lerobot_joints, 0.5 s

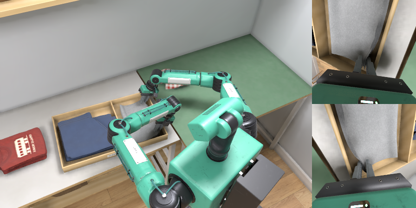R joints 69 42 -78 82 87 -65 -122, 699 -212 813, 16 38 -91, 35 84 41, 13. L joints 84 -11 -104 81 78 -99 71, 489 -131 813, 15 37 -92, -36 -84 -40, 13. Torso joints 582. Base. Camera -163 559 2166, 45 -46 -76, -70 -72 3
{"right_j1.pos": 69.4, "right_j2.pos": 42.1, "right_j3.pos": -77.8, "right_j4.pos": 81.8, "right_j5.pos": 87.5, "right_j6.pos": -64.9, "right_j7.pos": -122.3, "right_grip.pos": 12, "left_j1.pos": 83.8, "left_j2.pos": -11.4, "left_j3.pos": -104.3, "left_j4.pos": 80.9, "left_j5.pos": 78.4, "left_j6.pos": -98.7, "left_j7.pos": 71.0, "left_grip.pos": 12, "t1.pos": 582.2, "forward.pos": 0.0, "left.pos": 0.0, "turn_left.pos": 0.0}

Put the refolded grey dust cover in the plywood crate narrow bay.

{"right_j1.pos": 72.3, "right_j2.pos": 43.0, "right_j3.pos": -77.7, "right_j4.pos": 83.2, "right_j5.pos": 87.6, "right_j6.pos": -69.9, "right_j7.pos": -120.7, "right_grip.pos": 12, "left_j1.pos": 85.1, "left_j2.pos": -11.0, "left_j3.pos": -101.1, "left_j4.pos": 82.2, "left_j5.pos": 79.7, "left_j6.pos": -99.2, "left_j7.pos": 71.3, "left_grip.pos": 12, "t1.pos": 582.3, "forward.pos": 0.0, "left.pos": -0.1, "turn_left.pos": 0.0}
